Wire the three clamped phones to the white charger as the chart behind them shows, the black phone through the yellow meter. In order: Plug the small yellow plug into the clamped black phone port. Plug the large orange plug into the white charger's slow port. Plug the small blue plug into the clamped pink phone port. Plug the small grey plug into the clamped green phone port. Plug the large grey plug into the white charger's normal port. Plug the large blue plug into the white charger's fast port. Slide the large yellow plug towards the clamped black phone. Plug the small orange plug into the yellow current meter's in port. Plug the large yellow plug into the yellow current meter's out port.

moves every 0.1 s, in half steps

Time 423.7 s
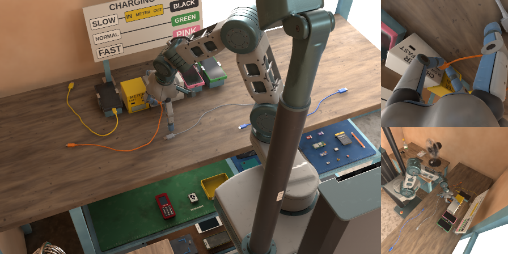C548 R475769525484593533409499460012t500485657i609500649m500516658r390500649e534662478

hold
R497500503
hold
R499500503
hold
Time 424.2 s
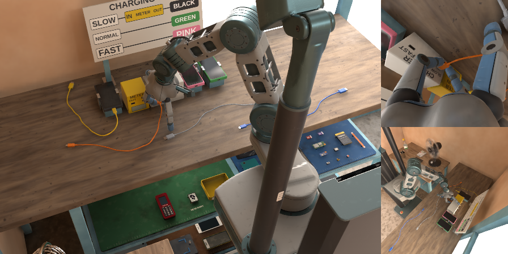C548 R475769525484593533409499460012t500485657i609500649m500516658r390500649e534662478

hold
R501504502506500504500t500509496i501500500m500485492r499500499
R501504502511500506500t500517490i499500501m500473483r500500499
Rt500524484i495500503m500463473r502500501
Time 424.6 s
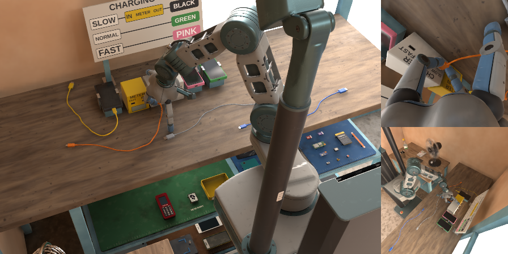C548 R475769525482591538409498460010t500487657i610500649m500515657r390500649e534662477

R499502503i495500503r507500504
Ri494500503r507500504
Rt500522486i493500504m500463473r508500504
Ri493500504r507500504
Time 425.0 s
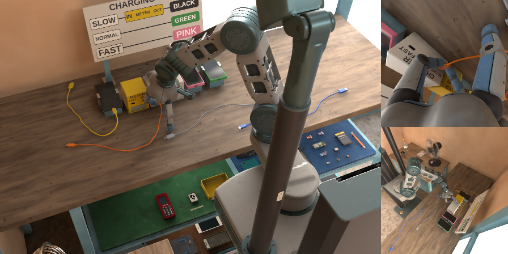C548 R475769525482591537409498460009t500487656i606500651m500515658r397500653e534662477

Ri493500504
R499502503503500501500
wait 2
R500504504
hold
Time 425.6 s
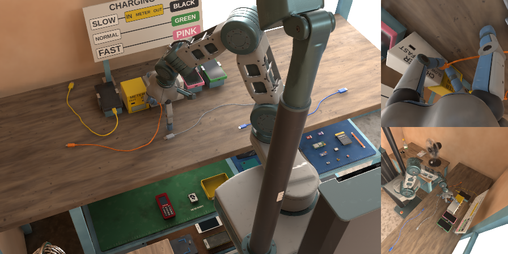C548 R475769525482591537409498460009t500487656i603500653m500515658r399500654e534662477

R498506507
R499506509
R497506510
R498506512
hold
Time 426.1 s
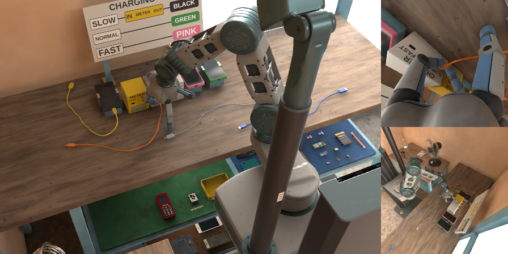C548 R475769526482591537409498460009t500487656i604500653m500515658r399500654e534662477

hold
R498506512
R497508514
R496508517
R495510519
R494510522
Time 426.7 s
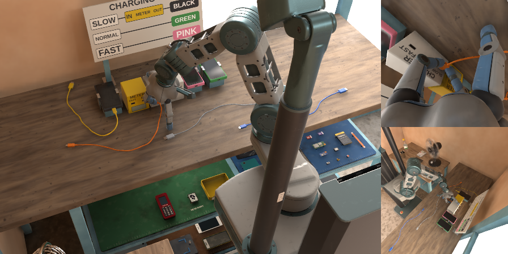C548 R475769526482591537409498459009t500487656i605500652m500515657r399500654e533662478

R493510524
R493508526
R493510526
R494508522
